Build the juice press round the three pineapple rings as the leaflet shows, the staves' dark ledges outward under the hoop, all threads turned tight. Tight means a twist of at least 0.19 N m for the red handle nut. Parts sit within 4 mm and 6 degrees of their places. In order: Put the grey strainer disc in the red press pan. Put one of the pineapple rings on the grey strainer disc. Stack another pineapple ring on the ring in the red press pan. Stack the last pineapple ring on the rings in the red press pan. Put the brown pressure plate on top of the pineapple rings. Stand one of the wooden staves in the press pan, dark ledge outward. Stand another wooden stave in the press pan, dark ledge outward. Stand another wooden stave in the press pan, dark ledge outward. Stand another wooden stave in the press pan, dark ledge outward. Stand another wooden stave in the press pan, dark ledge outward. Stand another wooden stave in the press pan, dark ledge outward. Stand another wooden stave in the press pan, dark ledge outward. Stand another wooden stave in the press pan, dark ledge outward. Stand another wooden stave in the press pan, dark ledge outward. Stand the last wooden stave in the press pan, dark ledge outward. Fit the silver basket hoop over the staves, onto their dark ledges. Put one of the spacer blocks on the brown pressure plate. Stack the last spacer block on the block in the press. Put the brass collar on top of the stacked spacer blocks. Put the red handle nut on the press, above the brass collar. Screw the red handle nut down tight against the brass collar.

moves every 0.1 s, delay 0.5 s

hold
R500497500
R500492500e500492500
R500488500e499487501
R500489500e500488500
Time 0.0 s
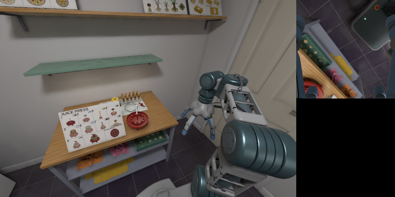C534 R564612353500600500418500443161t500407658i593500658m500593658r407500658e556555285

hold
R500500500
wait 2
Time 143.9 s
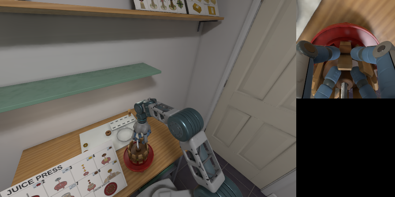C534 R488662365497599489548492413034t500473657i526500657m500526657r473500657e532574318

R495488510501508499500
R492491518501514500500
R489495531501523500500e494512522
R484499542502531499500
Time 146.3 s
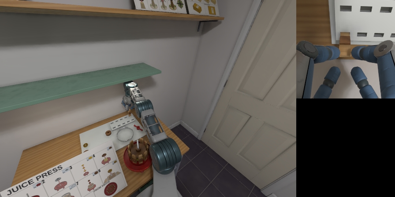C534 R451661452487598518403484518034t500474658i527500657m500527657r474500657e491603375

hold
R500505500
R500511500
R501514500
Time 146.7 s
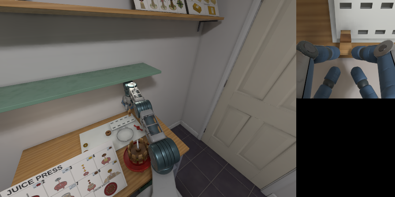C534 R450661452488597519403484518034t500474658i527500657m500527657r474500657e491603375

R500515500
R500514500e502510501
R500512500t500505500i496500500m500496500r505500500e501507501
R501507500e501503501
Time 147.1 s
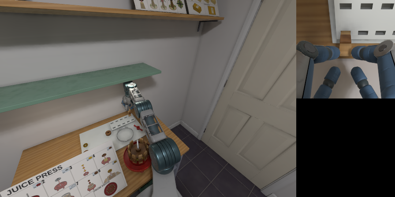C534 R451663452488597519403484518034t500474658i527500657m500527657r474500657e491604375

R500502500t500505500r505500500
Rt500505500i496500501m500496501r505500500
Rt500505500i496500501m500496501r505500500
Rt500505500i495500500m500496500r505500500
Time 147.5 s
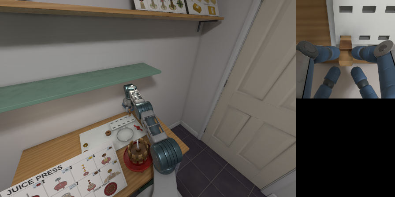C534 R451669452488597519403484518032t500475658i526500657m500526657r475500657e491607375

Rt500501500i494500500m500494500r501500500
Rt500501499i498500499m500498499r502500499
Rt500506497i492500496m500491496r510500496
Rt500512494i484500491m500484491r518500491
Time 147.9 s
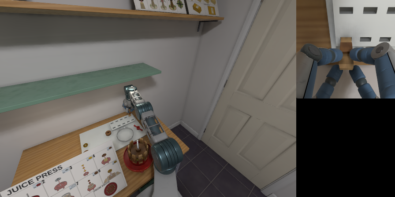C534 R451670452488597519403484518020t500482658i521500658m500521658r481500658e492607376

R500499500t500515492i479500488m500479488r522500487
R500492500t500513493r521500488
R500484500i482500490
R501483497500503501500
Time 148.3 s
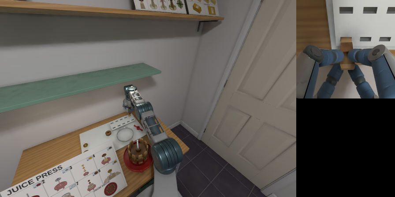C534 R451670452488597519403484518017t500483657i518500658m500519658r482500658e492607376

R503486493499507503500
R506491487498515505500
R509496479497524508500
R511499470495533510500
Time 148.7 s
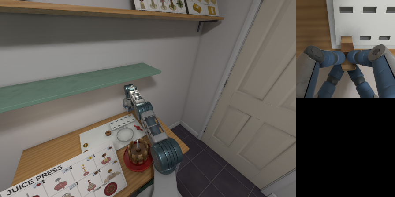C534 R451666452488597519403484518013t500486656i516500656m500517657r484500657e491606375

R514499463492539510500
R513498460490543509500e522477475
R512496459488544507500e518479476
R511494459488545505500e513479476
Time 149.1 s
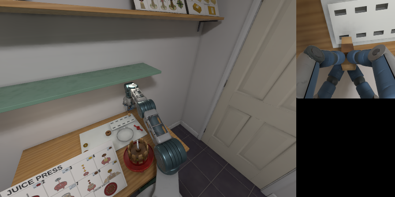C534 R453662447485597520411478539013t500486656i516500656m500517657r484500657e498598371

R511494459487545504500
R511494459487545503500
R511494459488545502500
R511494459489545500500
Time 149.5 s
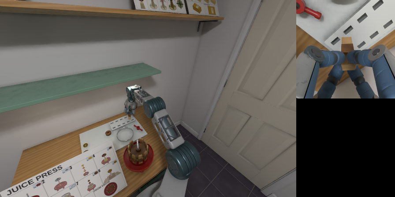C534 R458661430484597517454477586013t500486656i516500656m500517657r484500657e508587360

R511494459489545499500e509487481
R511494460490546498500
R511493460491546498500
R510494459492546497500
